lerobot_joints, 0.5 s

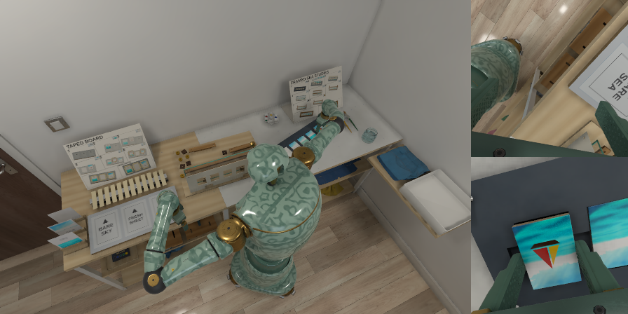R joints 98 94 -127 47 138 -75 -23, 207 -787 38, 0 -1 -100, 17 99 -1, 57. L joints 83 78 -64 133 140 -126 11, 347 324 215, 1 1 -100, 100 2 1, 110. Torso joints 317. Base. Camera -178 471 1382, 40 -42 -82, -74 -68 -1
{"right_j1.pos": 98.0, "right_j2.pos": 94.2, "right_j3.pos": -126.6, "right_j4.pos": 46.6, "right_j5.pos": 137.6, "right_j6.pos": -75.0, "right_j7.pos": -22.8, "right_grip.pos": 52, "left_j1.pos": 83.5, "left_j2.pos": 77.5, "left_j3.pos": -63.8, "left_j4.pos": 133.4, "left_j5.pos": 139.9, "left_j6.pos": -125.8, "left_j7.pos": 11.0, "left_grip.pos": 100, "t1.pos": 317.4, "forward.pos": 0.0, "left.pos": 0.0, "turn_left.pos": 0.0}

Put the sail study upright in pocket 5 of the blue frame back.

{"right_j1.pos": 97.6, "right_j2.pos": 93.9, "right_j3.pos": -127.4, "right_j4.pos": 46.6, "right_j5.pos": 138.4, "right_j6.pos": -74.0, "right_j7.pos": -23.3, "right_grip.pos": 43, "left_j1.pos": 83.5, "left_j2.pos": 77.5, "left_j3.pos": -63.8, "left_j4.pos": 133.4, "left_j5.pos": 139.9, "left_j6.pos": -125.8, "left_j7.pos": 11.0, "left_grip.pos": 100, "t1.pos": 317.4, "forward.pos": 0.0, "left.pos": 0.0, "turn_left.pos": 0.0}
